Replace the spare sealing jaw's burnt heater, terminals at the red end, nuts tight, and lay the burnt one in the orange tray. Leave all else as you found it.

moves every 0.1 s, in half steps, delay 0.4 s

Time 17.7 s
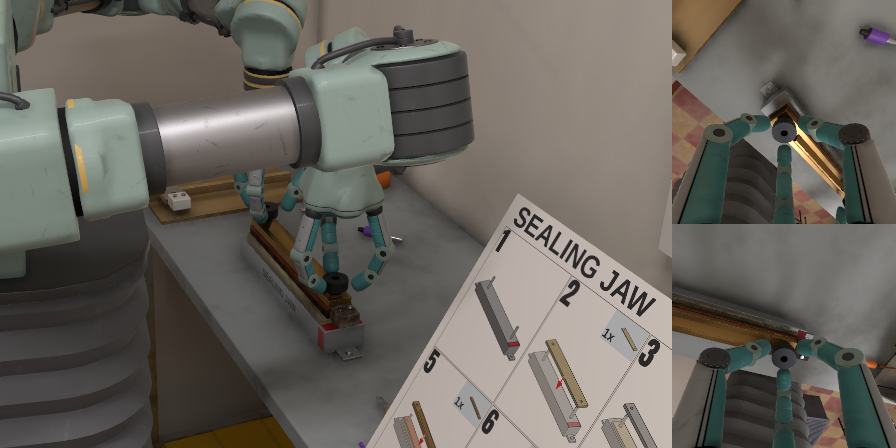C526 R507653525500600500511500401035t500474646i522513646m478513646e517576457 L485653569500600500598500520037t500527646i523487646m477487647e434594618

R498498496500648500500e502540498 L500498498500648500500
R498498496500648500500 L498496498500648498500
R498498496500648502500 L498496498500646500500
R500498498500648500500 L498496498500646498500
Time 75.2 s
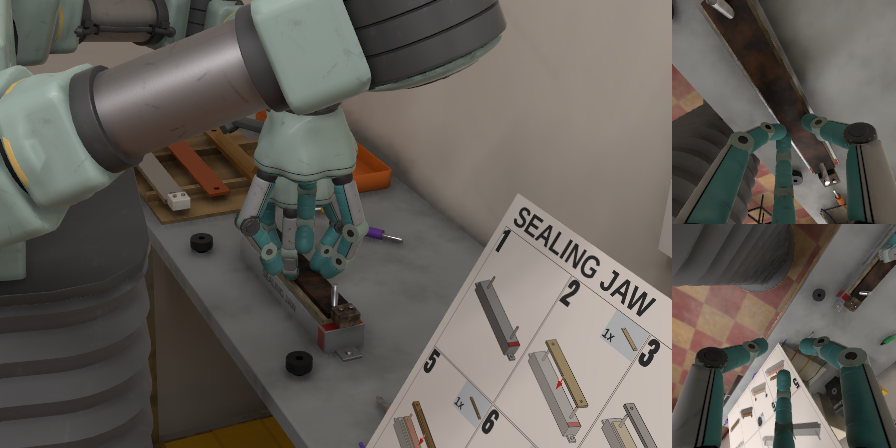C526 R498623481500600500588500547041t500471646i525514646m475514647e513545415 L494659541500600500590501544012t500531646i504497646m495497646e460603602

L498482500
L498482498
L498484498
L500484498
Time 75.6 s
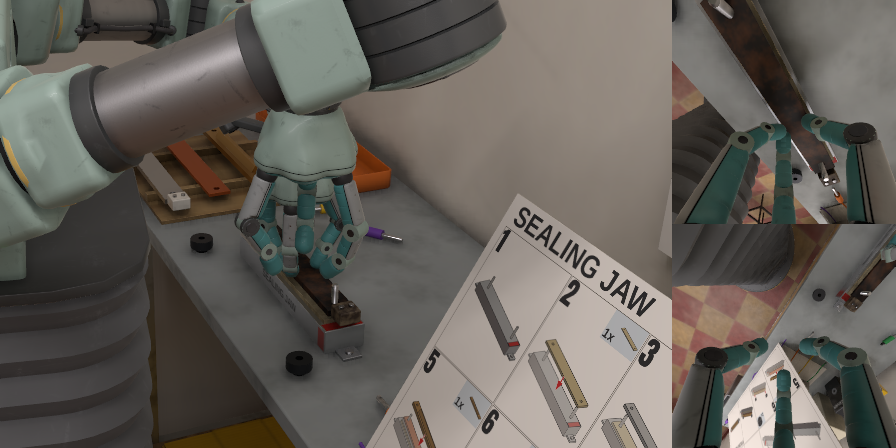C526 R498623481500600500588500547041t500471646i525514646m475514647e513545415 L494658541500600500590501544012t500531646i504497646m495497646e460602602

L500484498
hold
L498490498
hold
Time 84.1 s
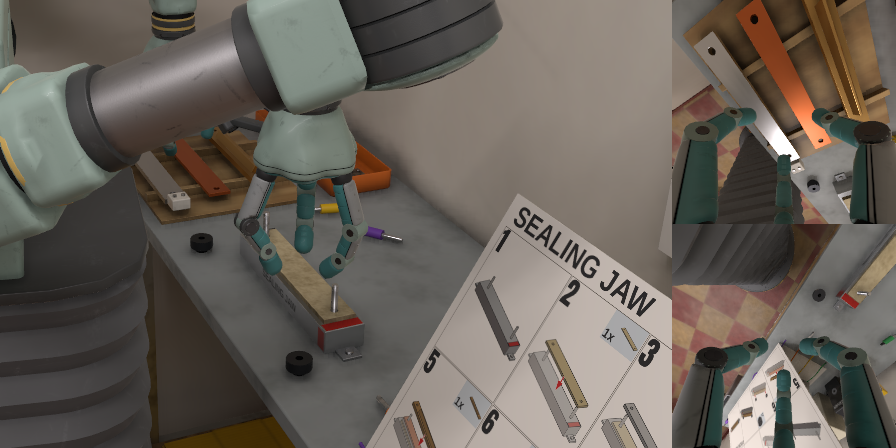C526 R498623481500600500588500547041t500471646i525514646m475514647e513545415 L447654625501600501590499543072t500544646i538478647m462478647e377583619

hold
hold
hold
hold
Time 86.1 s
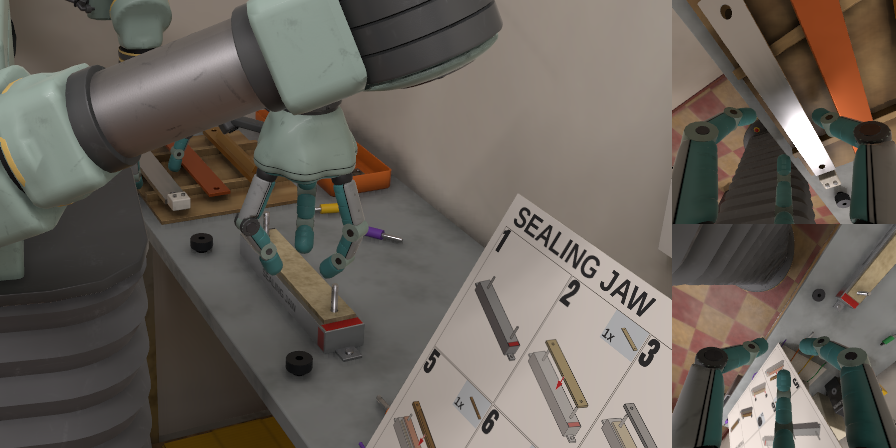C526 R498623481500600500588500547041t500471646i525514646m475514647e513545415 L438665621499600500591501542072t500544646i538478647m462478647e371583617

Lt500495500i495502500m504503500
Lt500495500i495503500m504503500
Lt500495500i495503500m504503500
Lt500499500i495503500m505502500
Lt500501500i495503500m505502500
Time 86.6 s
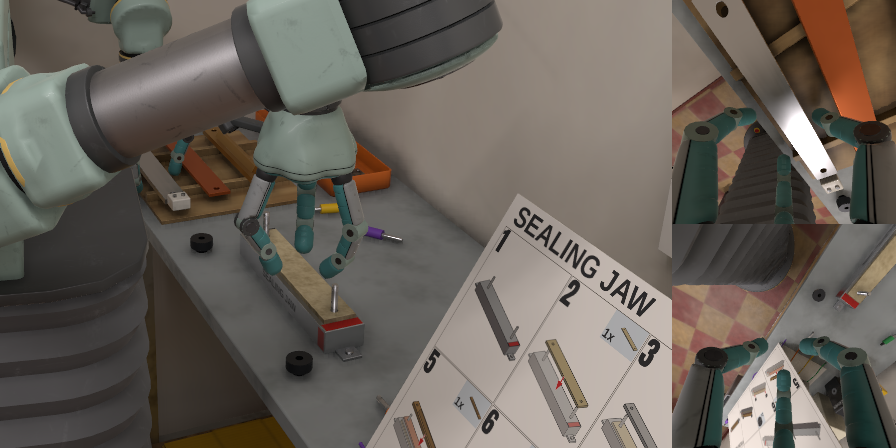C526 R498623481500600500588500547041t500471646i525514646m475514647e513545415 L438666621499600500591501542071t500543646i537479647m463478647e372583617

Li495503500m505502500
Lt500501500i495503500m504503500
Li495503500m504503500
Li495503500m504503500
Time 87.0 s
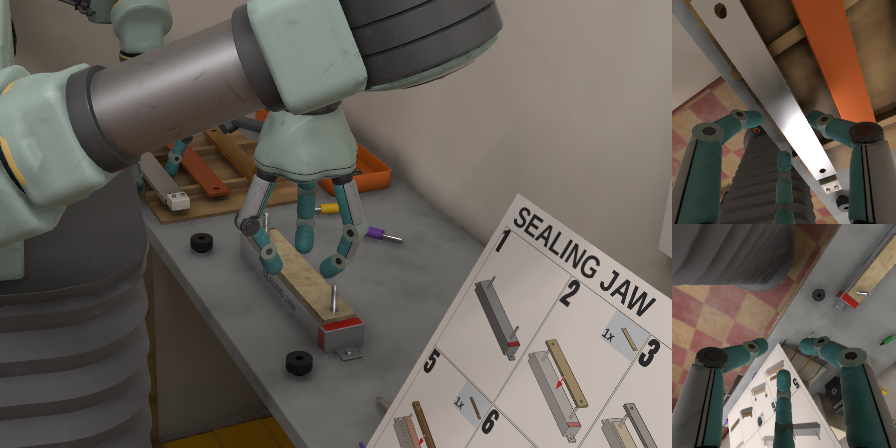C526 R498623481500600500588500547041t500471646i525514646m475514647e513545415 L438666621499600500591501542058t500538647i531482647m468482647e372583617

Li495503500m505503500
Li495503500m505502500
Li495503500m505502500
Li495503500m505503500
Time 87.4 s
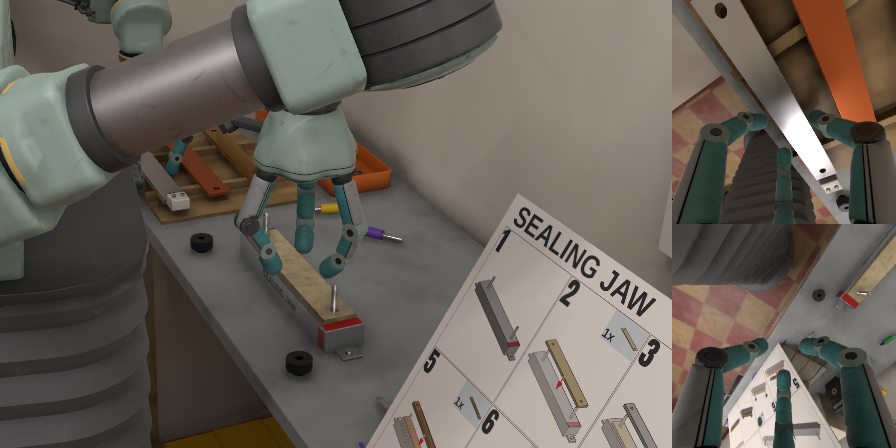C526 R498623481500600500588500547041t500471646i525514646m475514647e513545415 L438666621499600500591501542051t500540647i525485647m473485647e372583617

Li495503500m505503500
Li495503500m505503500
Li495503500m505503500
Li495503500m505503500
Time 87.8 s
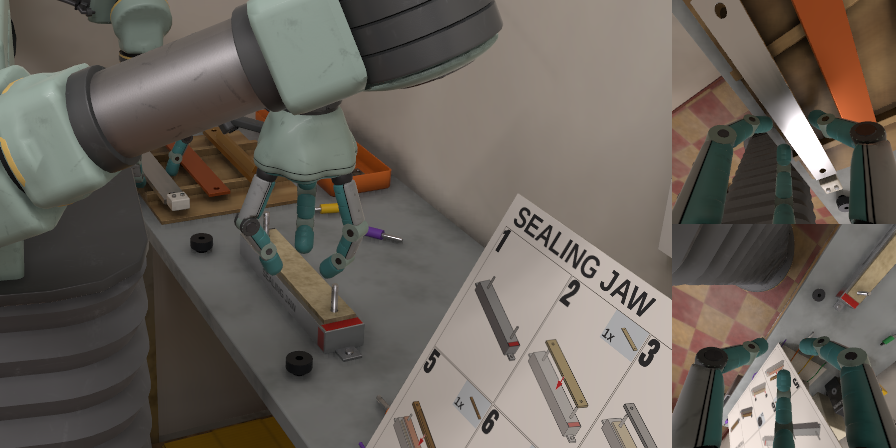C526 R498623481500600500588500547041t500471646i525514646m475514647e513545415 L438666621499600500591501542042t500540647i520489647m479487647e372583617

Li494503499m505503500
Li494504499m505503500
Li494504499m505503499
Li495504499m505503499
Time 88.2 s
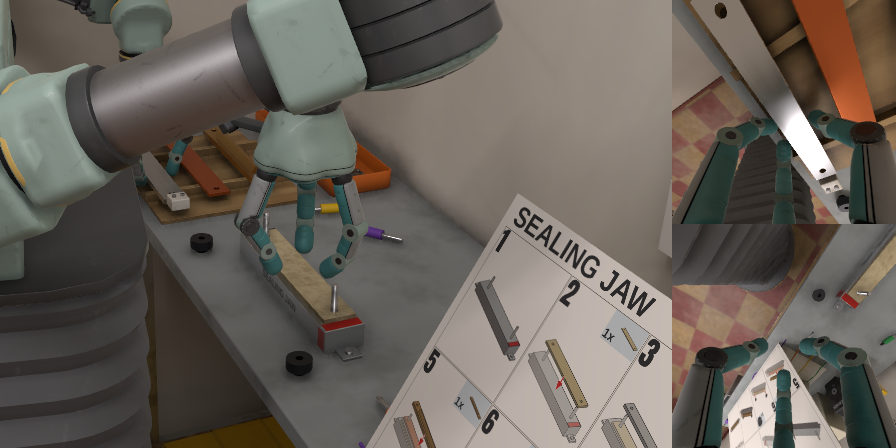C526 R498623481500600500588500547041t500471646i525514646m475514647e513545415 L438666621499600500591501542034t500540647i514492647m484491647e372583617

Li495504499m505503499
Lt500492498i491506494m508505495
Lt500475492i475515478m524514480
Lt500461483i464522460m536521461
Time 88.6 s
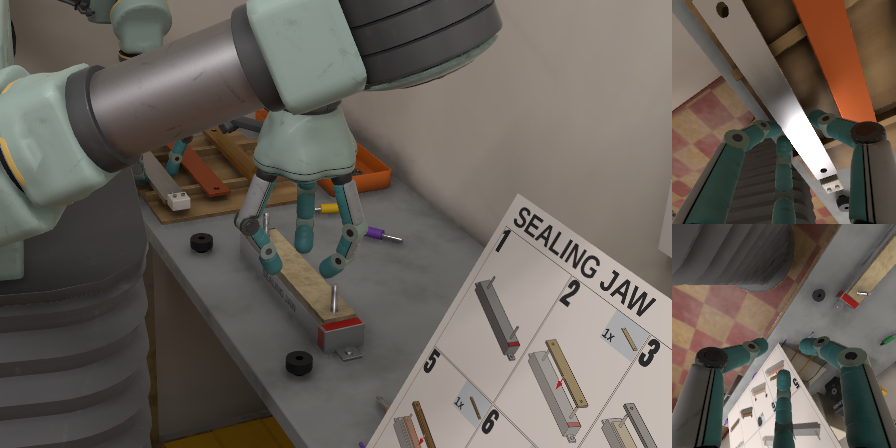C526 R498623481500600500588500547041t500471646i525514646m475514647e513545415 L438666621499600500591501542026t500540647i509494647m490494647e372583617

Lt500459480i462523454m537522456
Lm537522458
Li463523456
Lt500461481
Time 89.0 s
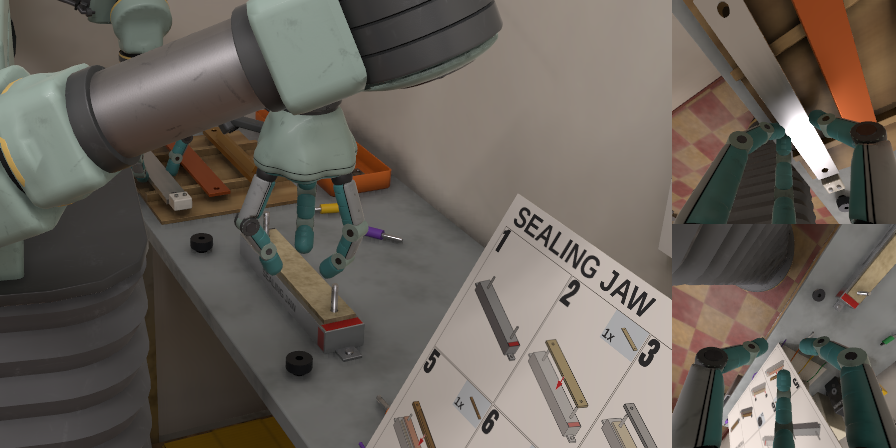C526 R498623481500600500588500547041t500471646i525514646m475514647e513545415 L438666621499600500591501542019t500539646i505496646m494496645e372583617

hold
hold
hold
hold
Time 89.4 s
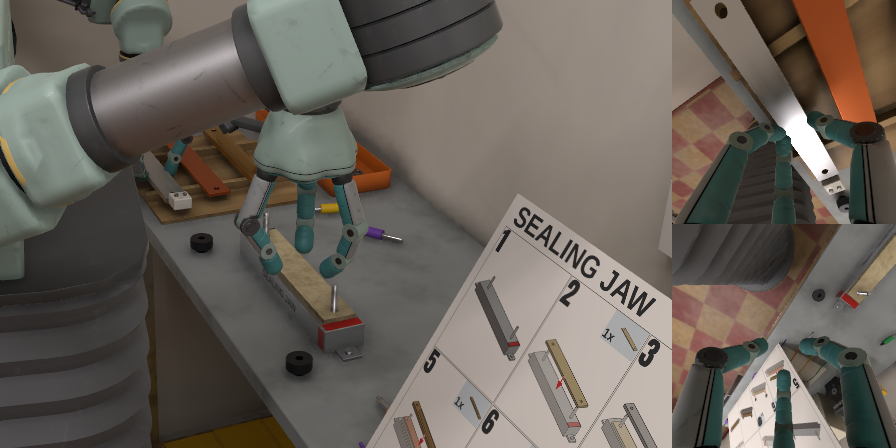C526 R498623481500600500588500547041t500471646i525514646m475514647e513545415 L438666621499600500591501542017t500537646i504496645m495496644e372583617

L498494498
L498492498
L498490498
L500488498
L500486496
L500482496
L498478496
L498474498
L498472498
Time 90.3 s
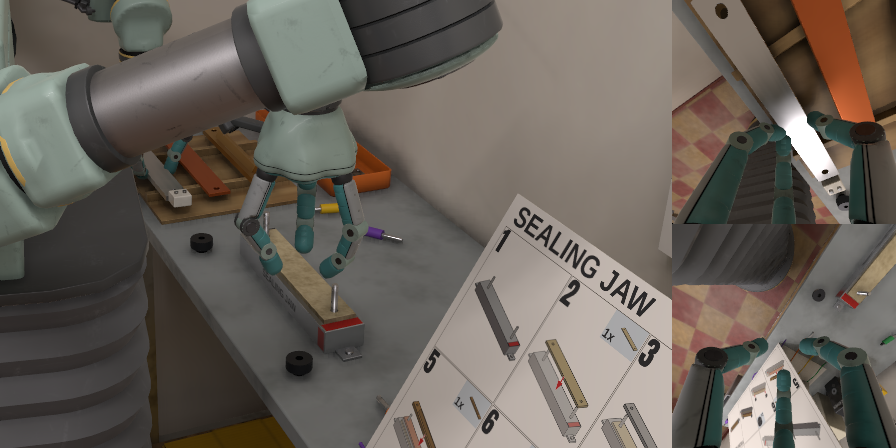C526 R498623481500600500588500547041t500471646i525514646m475514647e513545415 L438665621499600500591501542017t500537646i504496645m495496644e372583617

L498472498
L500474498
L500478498
L500482496
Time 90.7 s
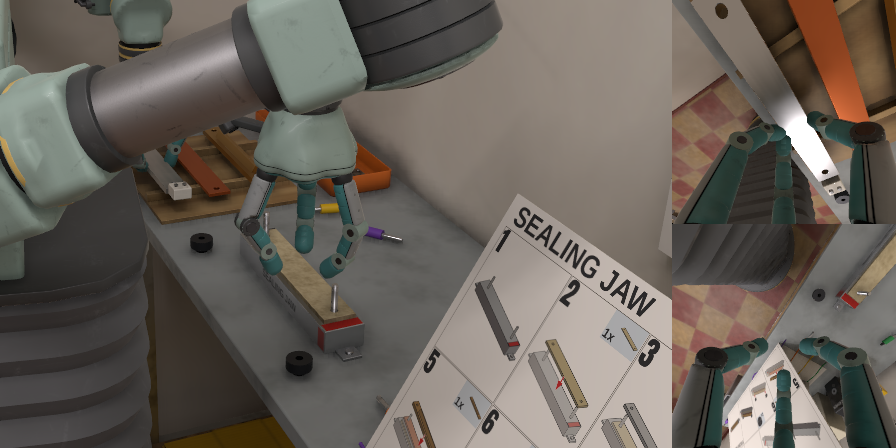C526 R498623481500600500588500547041t500471646i525514646m475514647e513545415 L438662621499600500591501542017t500537646i504496645m495496644e371583617

hold
hold
hold
L505488487
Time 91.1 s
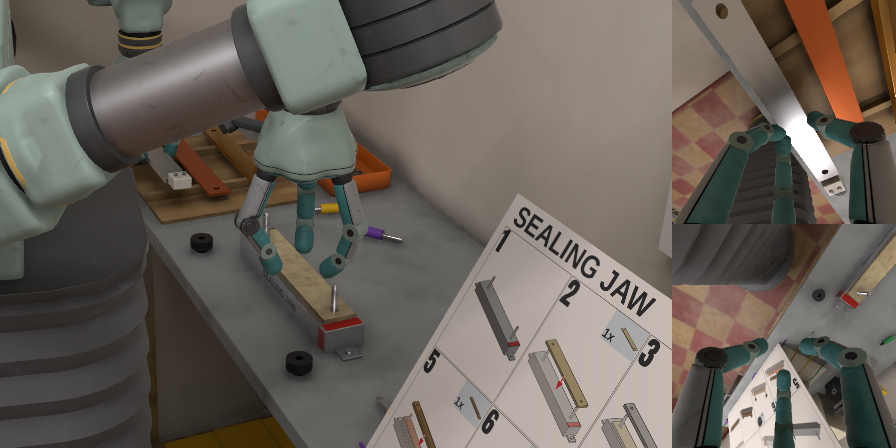C526 R498623481500600500588500547041t500471646i525514646m475514647e513545415 L438658621499600500591501542017t500537646i504496645m495496644e370582617

L513480472
L530466442
L545456414
L564456392502500500500
L579462380
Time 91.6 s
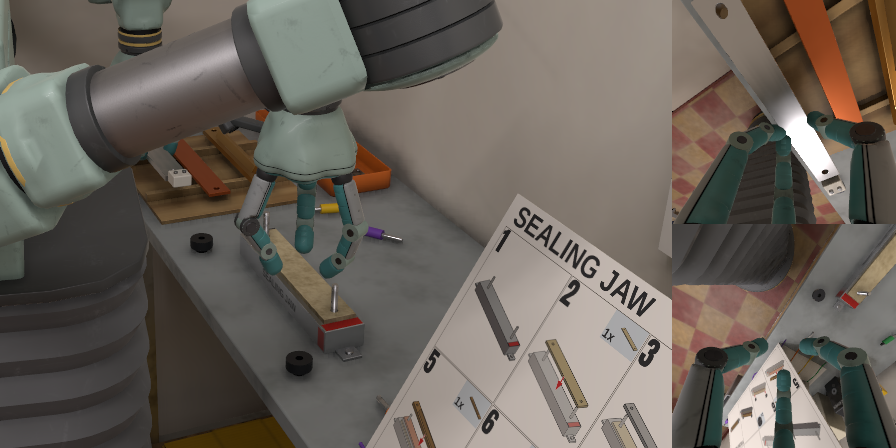C526 R498623481500600500588500547041t500471646i525514646m475514647e513545415 L438658620499600500591501542017t500537646i504496645m495496644e370582617

L591476377
L595486379e660524522
L599494380e670520511
L599496380
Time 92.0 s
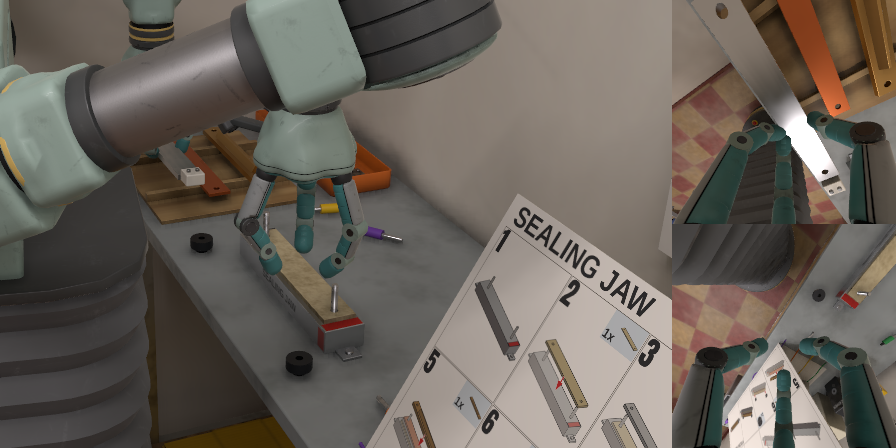C526 R498623481500600500588500547041t500471646i525514646m475514647e513545415 L445652608499600500591500542017t500537646i504496645m495496644e377583619

L599496380502500500500
L597496380
L591498383
L582500388
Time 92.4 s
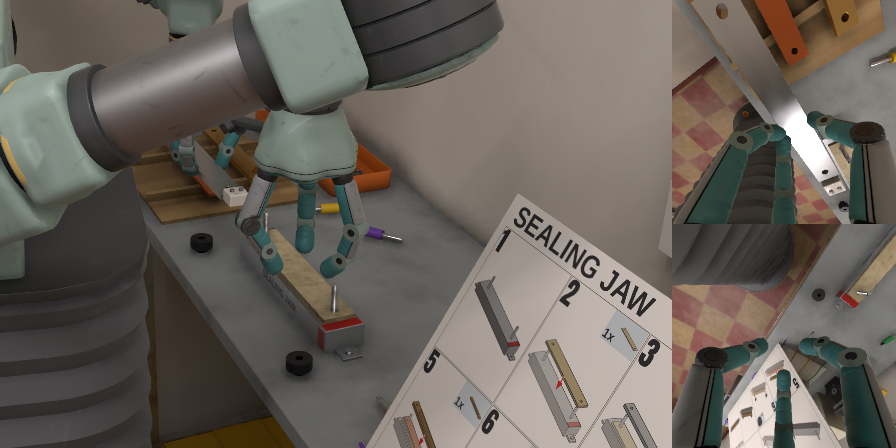C526 R498623481500600500588500547041t500471646i525514646m475514647e513545415 L462649587499600501591500542017t500537646i504496645m495496644e403587623

L567502396
L556502407
L543502417
L534502426
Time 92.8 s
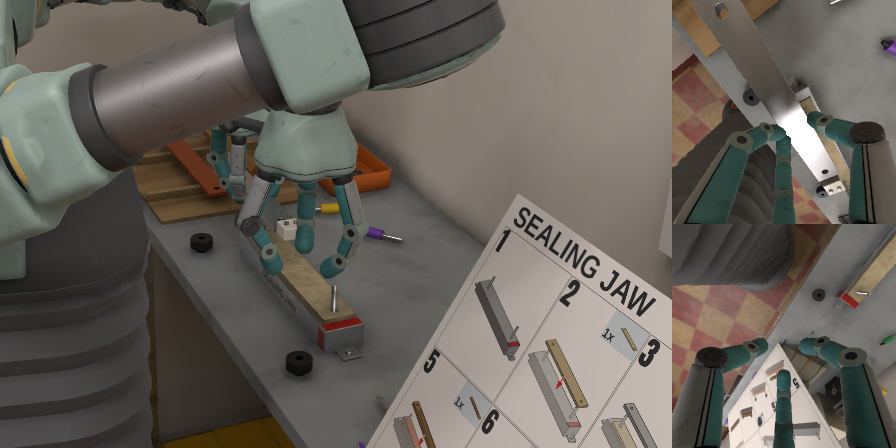C526 R498623481500600500588500547041t500471646i525514646m475514647e513545415 L479649566499600502591500542017t500537646i504496645m495496644e434591618

L526502441
L517502458
L510500479
hold
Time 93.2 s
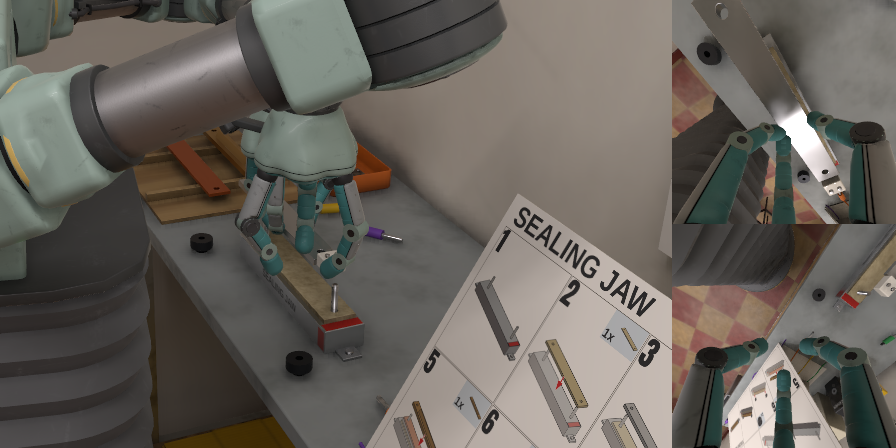C526 R498623481500600500588500547041t500471646i525514646m475514647e513545415 L490650549499600502591500542017t500537646i504496645m495496644e454594608

L498496498
hold
hold
hold
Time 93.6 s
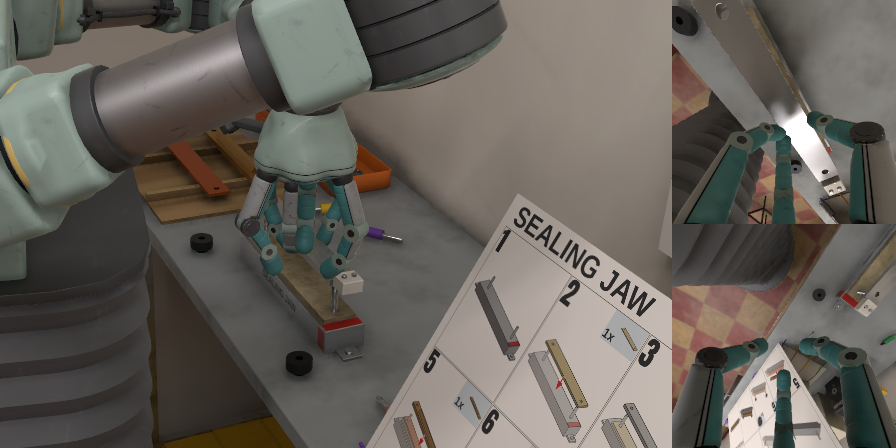C526 R498623481500600500588500547041t500471646i525514646m475514647e513545415 L494651541499600502591500542017t500537646i504496645m495496644e462595602

L498500498
L496502498
L496502498498500500500
L496500498
L498500498
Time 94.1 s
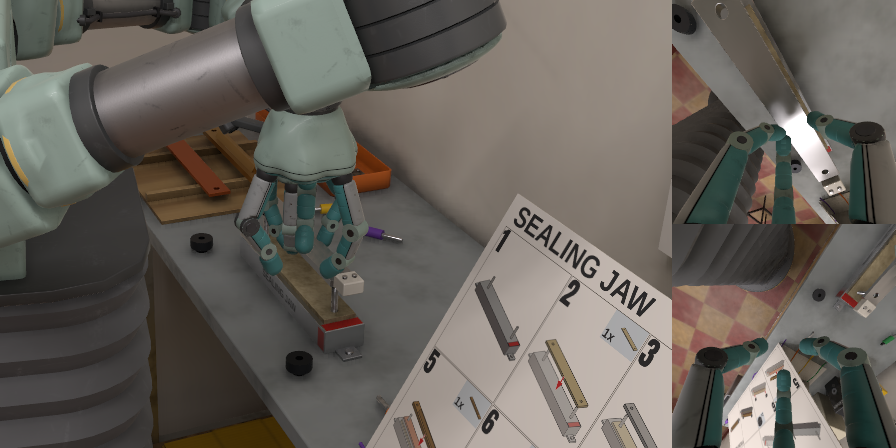C526 R498623481500600500588500547041t500471646i525514646m475514647e513545415 L494651541499600502591500542017t500537646i504496645m495496644e462595602

L498502498
L498502498
L498504498
L498504498
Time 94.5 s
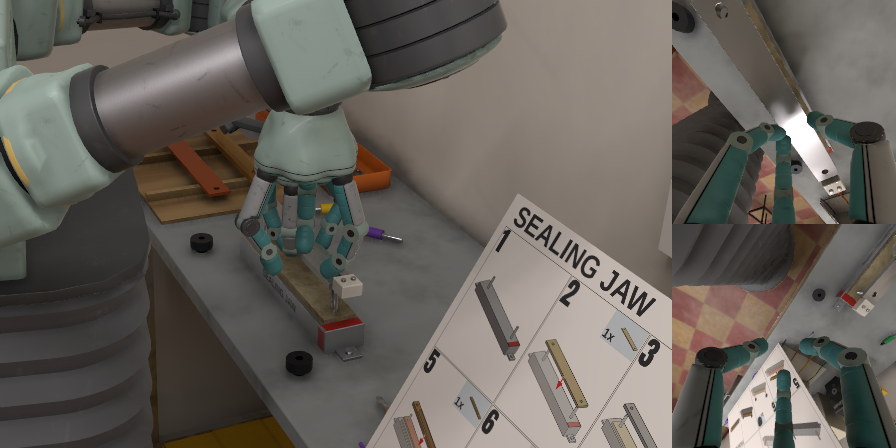C526 R498623481500600500588500547041t500471646i525514646m475514647e513545415 L494652541499600501591501542017t500537646i504496645m495496644e462596602

L498506498
hold
L498500498
hold
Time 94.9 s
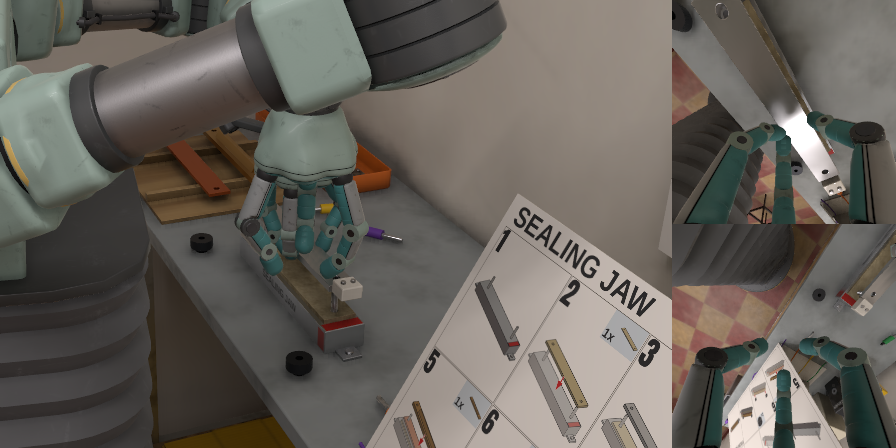C526 R498623481500600500588500547041t500471646i525514646m475514647e513545415 L494653541499600501591501542017t500537646i504496645m495496644e461597602

hold
L498502498
L498506498
L498512498
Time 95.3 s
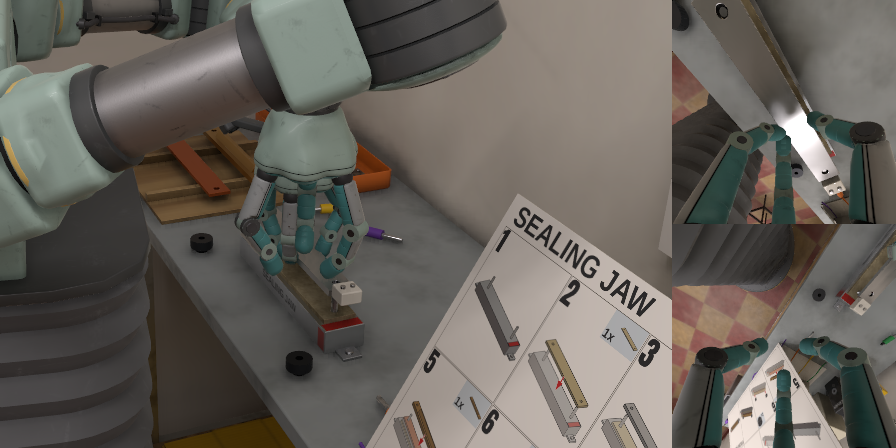C526 R498623481500600500588500547041t500471646i525514646m475514647e513545415 L494655541499600501591501542017t500537646i504496645m495496644e461598602

L500516498
L500518498
L498518498
L498514498
L498510498
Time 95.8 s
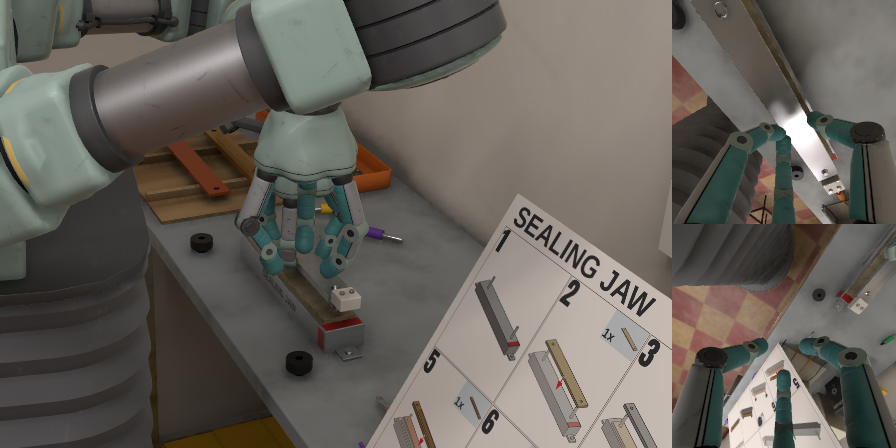C526 R498623481500600500588500547041t500471646i525514646m475514647e513545415 L494656541499600501591501542017t500537646i504496645m495496644e461598602

L500504500
L498502498t500469488i469519469m530518471
L498500498t500489497i488508492m512507492
L498500498t500501500i501500500m499500500
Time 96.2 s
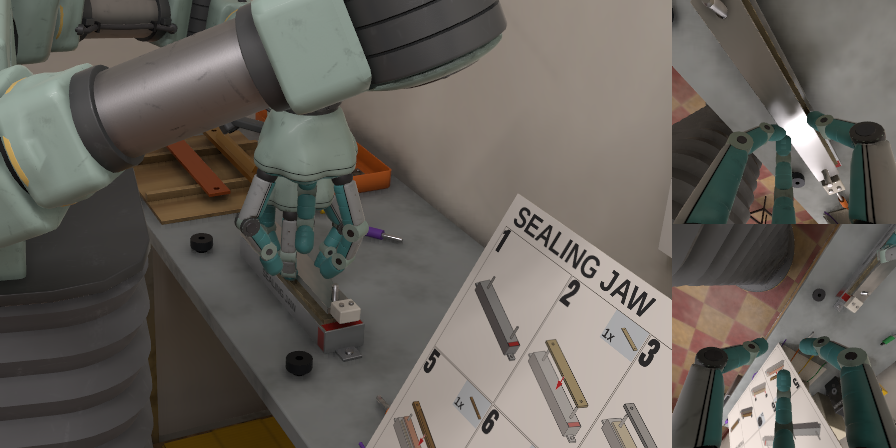C526 R498623481500600500588500547041t500471646i525514646m475514647e513545415 L494660541499600501591501542017t500537646i504496645m495496644e461601602

Lt500502500i502499500m499499500
Lt500502500i503499500m498499500
Lt500503500i503498500m498499500
Lt500512500i519490501m482490501
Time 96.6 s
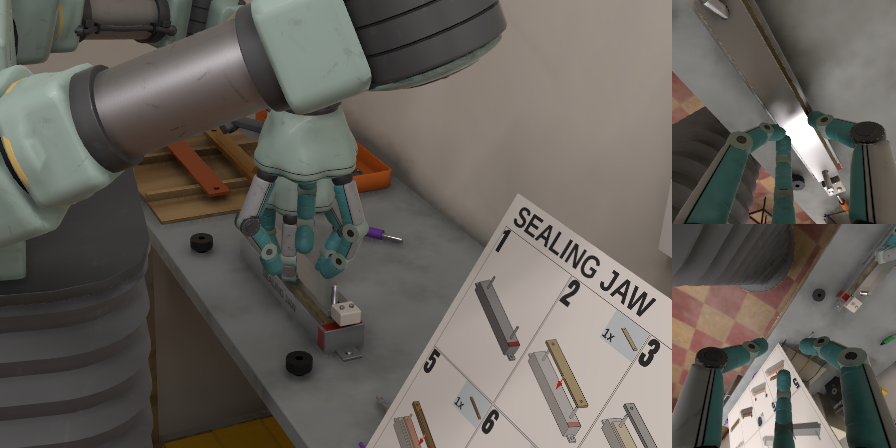C526 R498623481500600500588500547041t500471646i525514646m475514647e513545415 L494661541499600501591501542019t500538646i504496645m494496645e461602602

Lt500518501i537480500m471484502
Lt500512500i540479498m467482500
Lt500503500i522488499m480489500
Lt500496500i504498500m493496500
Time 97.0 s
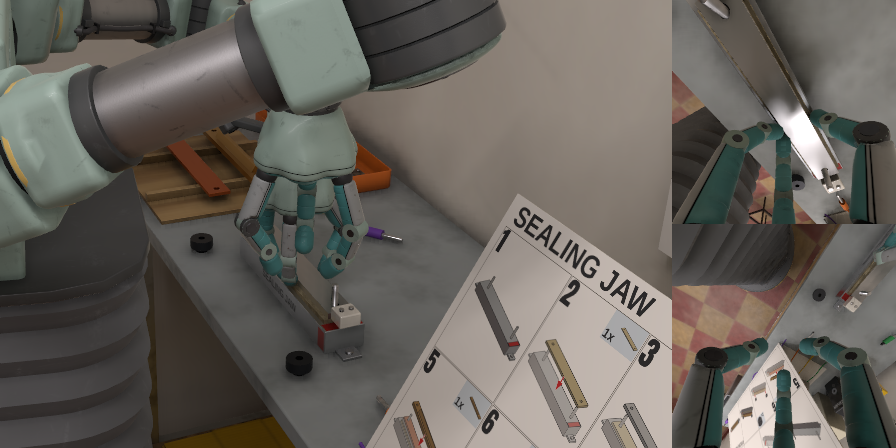C526 R498623481500600500588500547041t500471646i525514646m475514647e513545415 L494661541499600501591501542025t500542646i507494645m491494645e461602602

Lt500494501i496503502
Lt500493500i495503501
Lt500493500i497502501m501501500
Lt500493500
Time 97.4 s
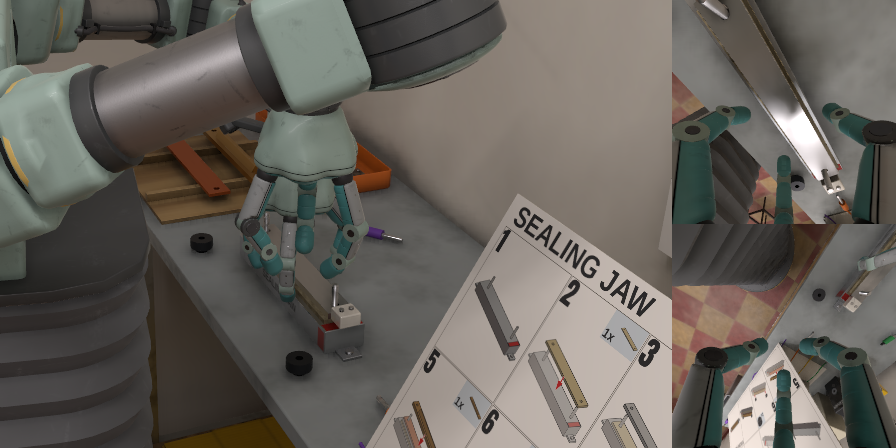C526 R498623481500600500588500547041t500471646i525514646m475514647e513545415 L494661541499600501591501542085t500556646i543475645m461477646e461602602

hold
L498494498
L498484498
L496470500500500498500
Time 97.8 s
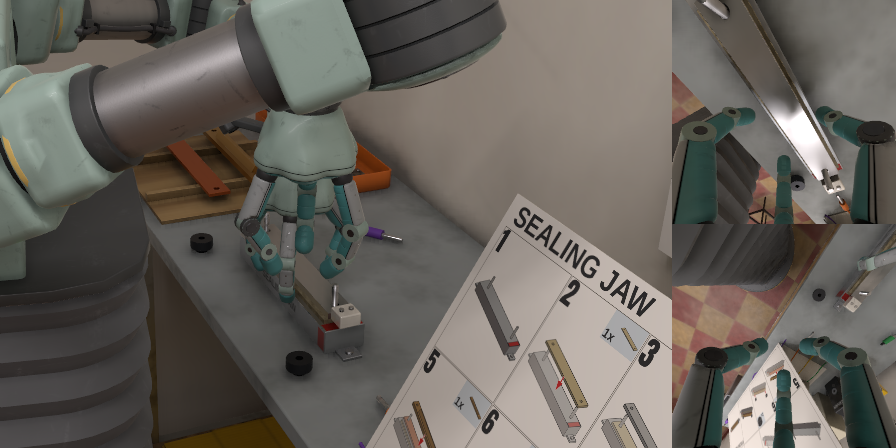C526 R498623481500600500588500547041t500471646i525514646m475514647e513545415 L494661541499600501591501542075t500547647i538478646m461478647e461602602

L493454511
L487448524
L475456547
L463472569
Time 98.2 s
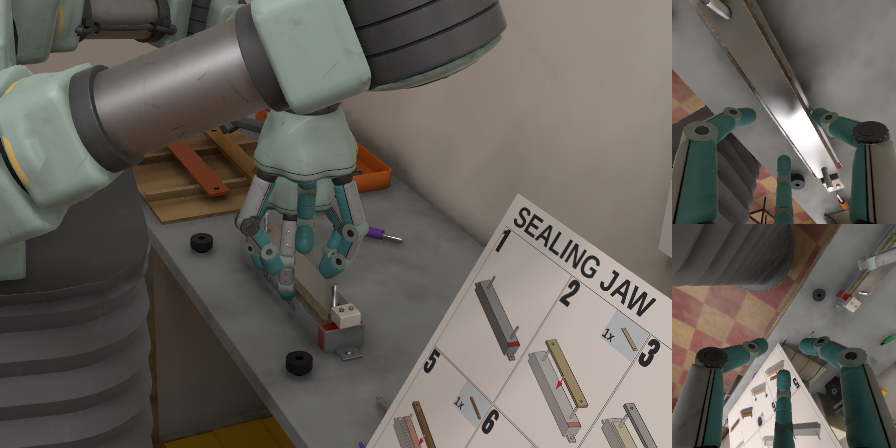C526 R498623481500600500588500547041t500471646i525514646m475514647e513545415 L494660541499600501591501542072t500544647i538478647m461478646e461601602

L450484596498498500500
L441488617
L432488632
L429490637
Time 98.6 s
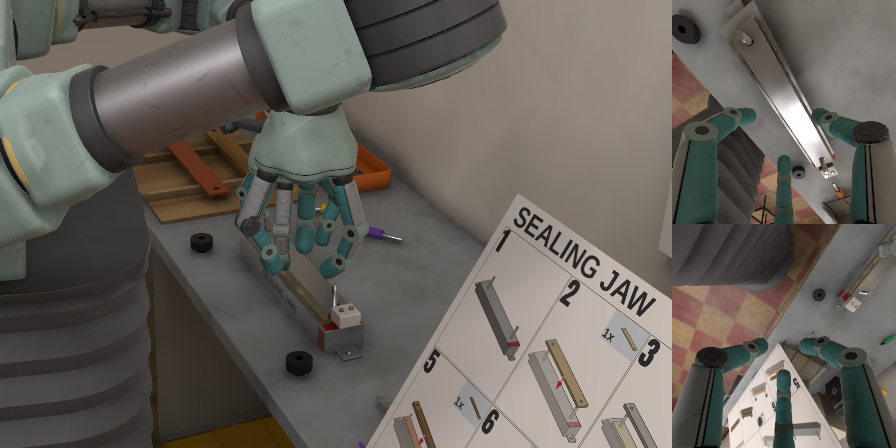C526 R498623481500600500588500547041t500471646i525514646m475514647e513545415 L492652546500600501591500542072t500544647i538478647m461478646e458596605

L429490639
L431494639502500500500
L431498639
L431504639
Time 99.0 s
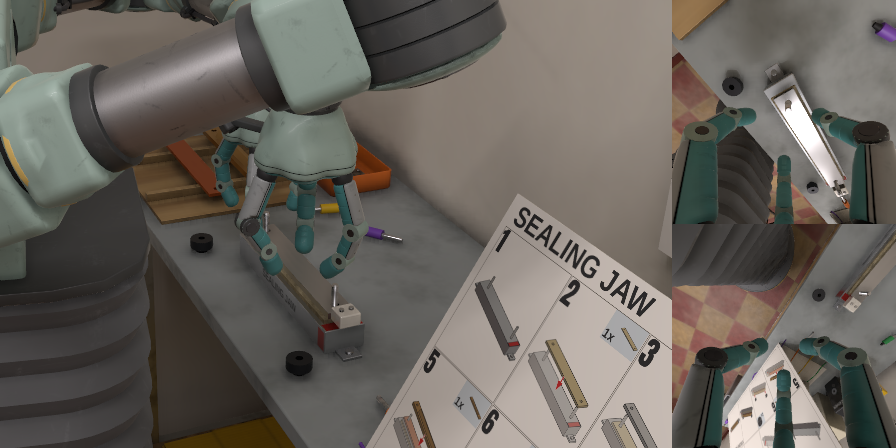C526 R498623481500600500588500547041t500471646i525514646m475514647e513545415 L482651567500600499590500543072t500544647i538478647m461478646e437593617

L429510639
L431516637
L434520630
L439520620
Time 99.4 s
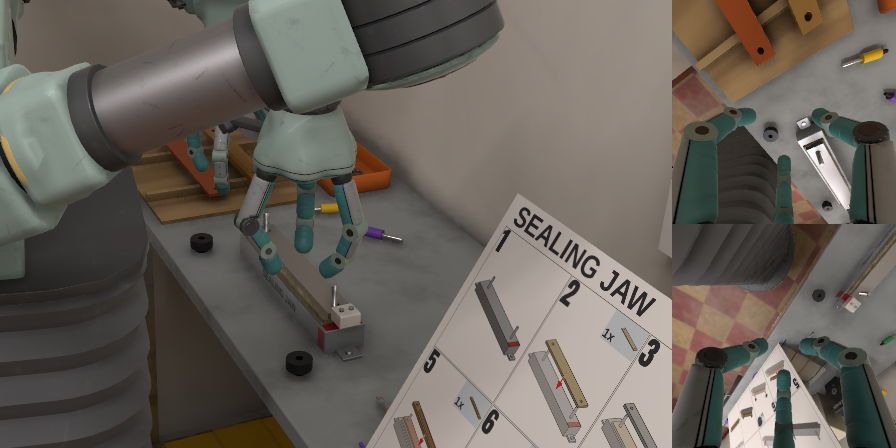C526 R498623481500600500588500547041t500471646i525514646m475514647e513545415 L470650592500600500590500543072t500544647i538478647m461478646e409589623

L447518603
L457514583
L470510558
L480504536
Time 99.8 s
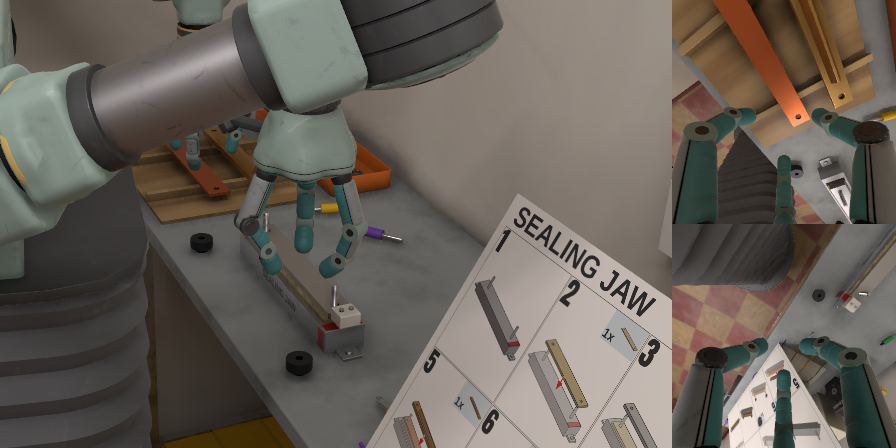C526 R498623481500600500588500547041t500471646i525514646m475514647e513545415 L458654616500600499590500543072t500544647i538478647m461478646e390586622

L490500515
hold
hold
hold
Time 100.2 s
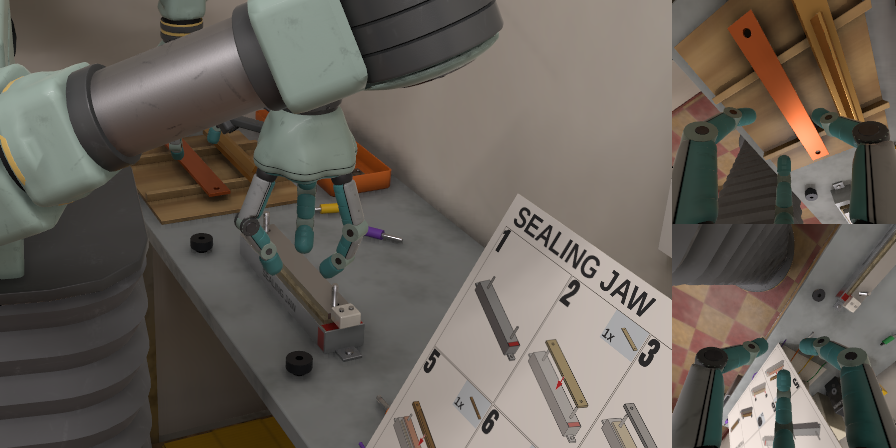C526 R498623481500600500588500547041t500471646i525514646m475514647e513545415 L451657631500600500590500543072t500544647i538478647m461478646e383584621

hold
L498508498
L498520498
L498536498
L500544498
L500542498
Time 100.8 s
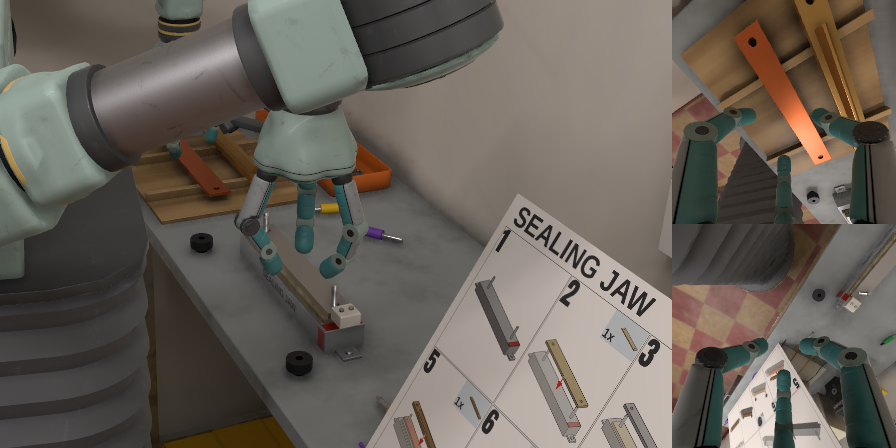C526 R498623481500600500588500547041t500471646i525514646m475514647e513545415 L450657632500600500590500543072t500544647i538478647m461478646e382584621

L500530498
L500514498
hold
L498498498
